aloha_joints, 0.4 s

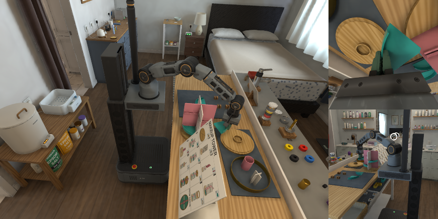R joints 29 59 60 0 61 86, 585 -287 133, -1 0 -100, -91 42 1, 4. Torso joints 579. Base. Camera 179 -1075 900, 0 77 -64, 100 3 3
[0.499, 1.032, 1.046, -0.002, 1.070, 1.502, 0.04, 0.579, 0.000, 0.000, 0.000]

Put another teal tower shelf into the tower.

[0.615, 0.824, 1.436, -0.001, 0.880, 1.742, 0.00, 0.579, 0.000, 0.000, 0.000]
